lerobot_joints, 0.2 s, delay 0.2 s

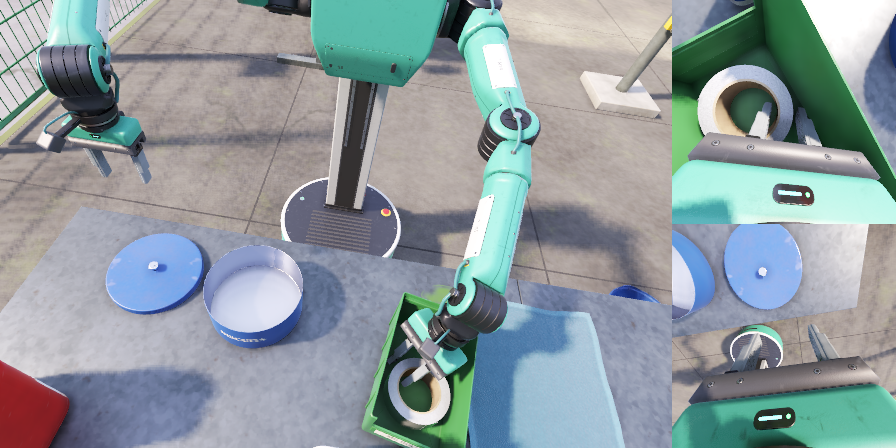R joints 115 52 -121 81 -73 82 -157, 659 -428 219, 0 1 -100, 0 -100 -1, 70. L joints 81 11 -99 25 -63 56 -46, 880 160 41, 28 -38 -88, -79 -62 1, 36. Torso joints 695. Camera 1126 0 755, -62 -1 -78, -14 99 9
{"right_j1.pos": 115.1, "right_j2.pos": 52.4, "right_j3.pos": -120.9, "right_j4.pos": 81.1, "right_j5.pos": -73.2, "right_j6.pos": 82.0, "right_j7.pos": -156.8, "right_grip.pos": 63, "left_j1.pos": 80.7, "left_j2.pos": 11.2, "left_j3.pos": -98.7, "left_j4.pos": 25.1, "left_j5.pos": -63.2, "left_j6.pos": 56.3, "left_j7.pos": -46.2, "left_grip.pos": 33, "t1.pos": 694.8}

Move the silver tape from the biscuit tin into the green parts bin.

{"right_j1.pos": 115.1, "right_j2.pos": 52.5, "right_j3.pos": -120.9, "right_j4.pos": 81.1, "right_j5.pos": -73.2, "right_j6.pos": 81.9, "right_j7.pos": -156.8, "right_grip.pos": 63, "left_j1.pos": 83.6, "left_j2.pos": 13.2, "left_j3.pos": -99.2, "left_j4.pos": 29.5, "left_j5.pos": -64.0, "left_j6.pos": 57.4, "left_j7.pos": -42.9, "left_grip.pos": 33, "t1.pos": 694.9}
